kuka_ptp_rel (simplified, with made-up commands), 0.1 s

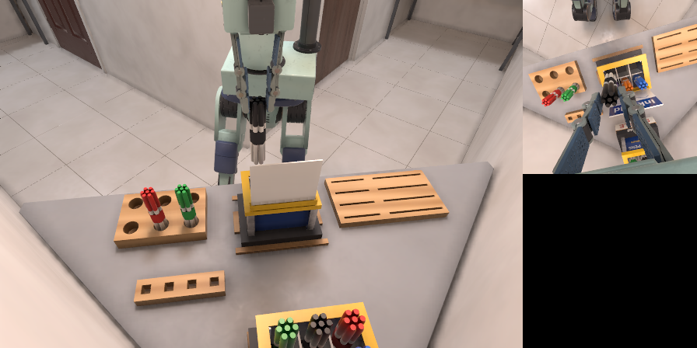R joints 2 6 10 103 -2 71 -6, 439 53 331, 0 -1 -100, -25 97 -1, 29. Torso joints 361. Base. Camera 887 119 625, -68 -9 -73, -13 99 0

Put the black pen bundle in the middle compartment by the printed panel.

PTP_REL {A1 -0.99, A2 0.10, A3 0.71, A4 -0.34, A5 -0.09, A6 0.25, A7 1.72}
GRIP(0.0)
